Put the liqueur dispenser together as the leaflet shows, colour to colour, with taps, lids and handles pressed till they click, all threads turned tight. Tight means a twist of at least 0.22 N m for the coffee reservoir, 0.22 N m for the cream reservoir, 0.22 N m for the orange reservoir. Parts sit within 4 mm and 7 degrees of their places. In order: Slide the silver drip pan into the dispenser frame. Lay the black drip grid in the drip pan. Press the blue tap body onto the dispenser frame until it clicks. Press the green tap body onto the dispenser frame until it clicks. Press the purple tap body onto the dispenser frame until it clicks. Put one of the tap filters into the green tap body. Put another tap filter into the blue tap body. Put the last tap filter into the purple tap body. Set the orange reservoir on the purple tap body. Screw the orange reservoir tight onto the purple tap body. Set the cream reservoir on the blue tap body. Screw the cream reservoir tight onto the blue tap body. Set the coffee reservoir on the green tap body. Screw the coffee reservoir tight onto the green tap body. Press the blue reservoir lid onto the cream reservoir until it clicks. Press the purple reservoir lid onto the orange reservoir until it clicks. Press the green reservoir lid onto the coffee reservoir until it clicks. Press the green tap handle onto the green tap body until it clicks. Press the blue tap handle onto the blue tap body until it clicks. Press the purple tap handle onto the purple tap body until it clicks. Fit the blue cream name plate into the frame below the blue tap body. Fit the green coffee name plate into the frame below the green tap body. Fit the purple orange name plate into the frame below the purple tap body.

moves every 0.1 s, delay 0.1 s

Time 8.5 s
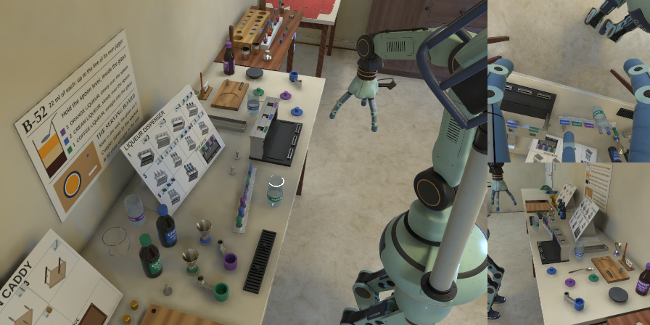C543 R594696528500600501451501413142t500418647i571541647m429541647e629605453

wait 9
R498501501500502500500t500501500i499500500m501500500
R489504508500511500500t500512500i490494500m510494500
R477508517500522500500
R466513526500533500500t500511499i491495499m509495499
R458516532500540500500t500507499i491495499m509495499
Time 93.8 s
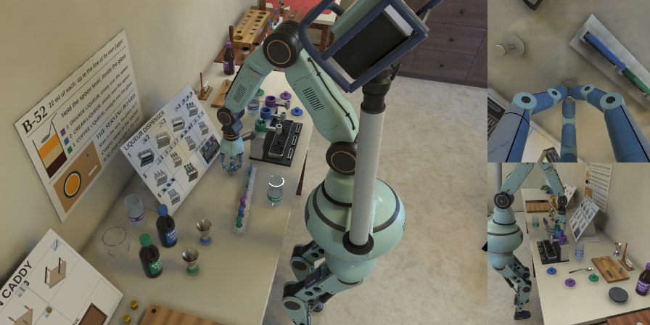C543 R488761533500600500499500400007t500490646i510506646m489506646e527625510

hold
hold
R500490500t500512494
R501479502
R505468509
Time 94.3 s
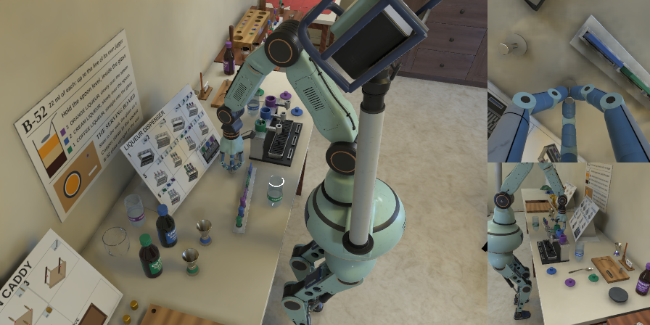C543 R488758534500600500499500400006t500490646i509505646m489506646e528624510

R508459517
R511455525
R513456531
R516457535500501499500
R517460538
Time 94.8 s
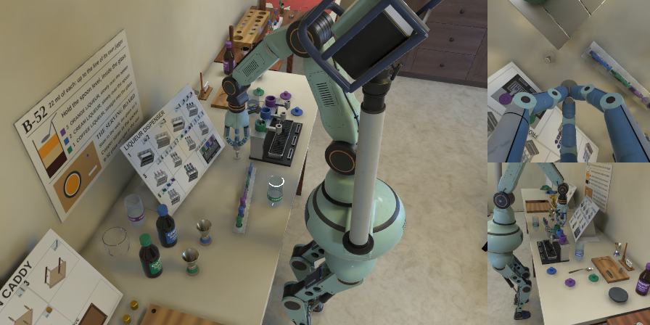C543 R494736546499600499499499400006t500490646i509505646m489506646e543615506

R520464541
R523468543
R527475543
R531482544
R534493542501500500500
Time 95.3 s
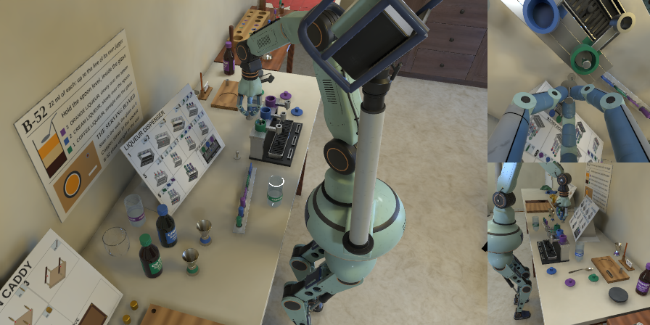C543 R507719568500600499498499400006t500490646i509505646m489506646e551612508

R535501540
R529507531
R521510522
R511507511
hold
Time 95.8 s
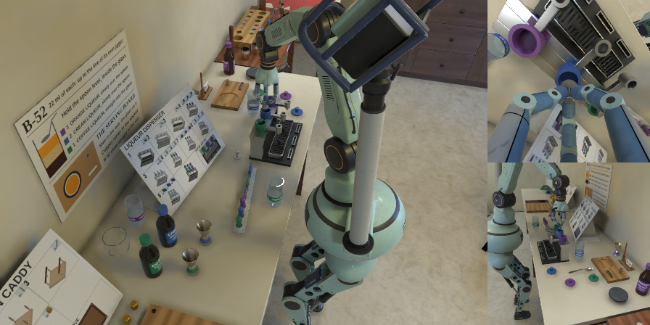C543 R522721585500600500498500400006t500490646i509505646m489506646e554614516

R500500500500500500500
hold
hold
R500502499500500501500
R500504499500500502500
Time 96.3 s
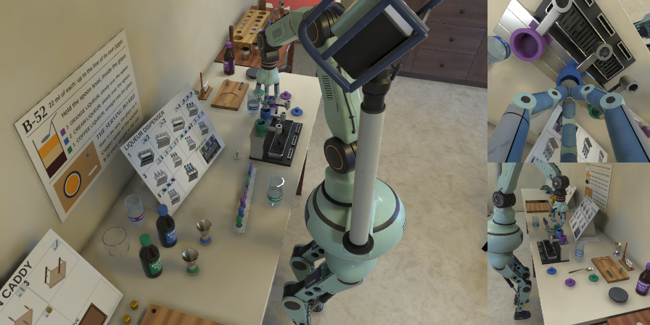C543 R522721585499600500498500400006t500490646i509505646m489506646e554614517

R500506500
R500507500
R500507500
R500508499
R500511500
